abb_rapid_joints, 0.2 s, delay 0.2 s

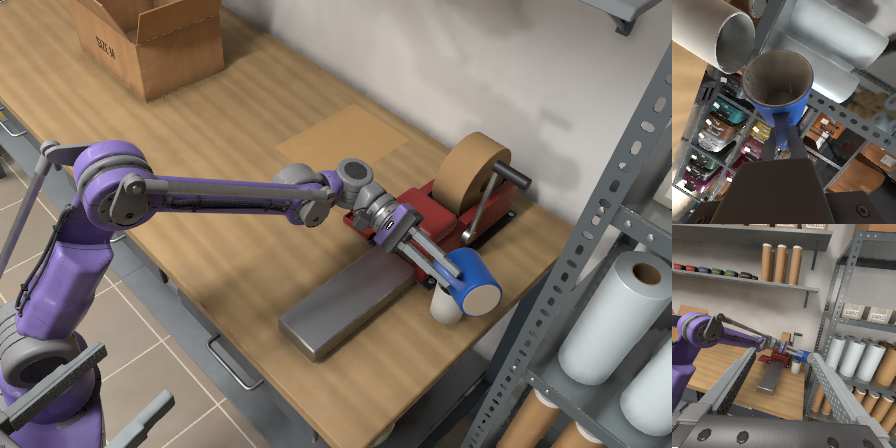R joints 45 -48 62 91 101 80, 218 -66 437, 55 83 -7, 83 -55 5, 80. L joints 29 25 110 86 74 30, 611 274 187, 69 -70 -16, 50 31 81, 14. Torso joints 279. Camera 388 -335 954, 3 68 -73, 100 1 6
T_ROB_R: MoveAbsJ [45.1,-48.2,61.9,90.6,101.4,80.5], vmax, fine, tool0;
T_ROB_R: g_MoveTo 80.0;
T_ROB_L: MoveAbsJ [29.1,25.2,109.7,86.4,73.7,30.5], vmax, fine, tool0;
T_ROB_L: g_MoveTo 13.9;
Set_torso [279.3];

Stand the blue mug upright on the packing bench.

T_ROB_L: MoveAbsJ [25.0,16.5,102.0,70.6,67.5,27.0], vmax, fine, tool0;
T_ROB_L: g_MoveTo 0.1;
